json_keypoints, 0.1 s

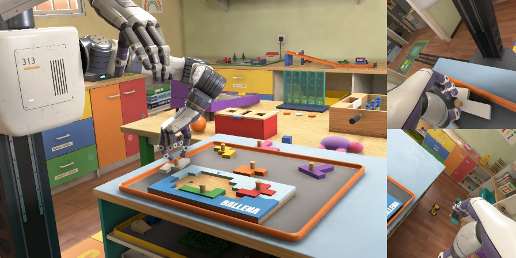R 609 -124 338, 0 0 -100, 100 0 0, 96, tips 15 -12 123, 21 106 124, 4 106 125, -13 107 122, -28 104 102. L 392 205 53, 0 0 -100, 59 81 0, 22, tips 15 -29 124, 24 -65 125, 6 -65 125, -10 -41 66, -21 -39 60. Camera 1130 -653 431, -59 76 -26, 80 60 -6
{"right": {"points": [608.9, -123.5, 458.5, 550.9, -123.5, 338.4, 666.9, -123.5, 338.5], "thumb": [14.9, -12.0, 123.1], "index": [21.1, 105.6, 124.2], "middle": [3.9, 106.3, 125.3], "ring": [-12.5, 106.7, 121.6], "little": [-28.1, 104.4, 102.2]}, "left": {"points": [392.0, 205.2, 172.7, 404.1, 221.7, 52.7, 379.7, 187.9, 52.8], "thumb": [14.7, -28.6, 123.9], "index": [24.0, -65.2, 125.0], "middle": [6.4, -65.4, 124.9], "ring": [-10.2, -40.6, 66.3], "little": [-21.1, -39.0, 59.7]}}

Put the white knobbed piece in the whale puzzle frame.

{"right": {"points": [608.9, -123.4, 458.4, 551.0, -123.5, 338.4, 667.0, -123.4, 338.4]}, "left": {"points": [391.8, 205.0, 158.7, 402.3, 219.0, 38.7, 381.6, 190.5, 38.7], "thumb": [14.7, -31.6, 123.9], "index": [23.9, -61.2, 125.0], "middle": [6.4, -61.4, 124.9], "ring": [-10.2, -39.6, 66.3], "little": [-21.2, -39.0, 58.7]}}
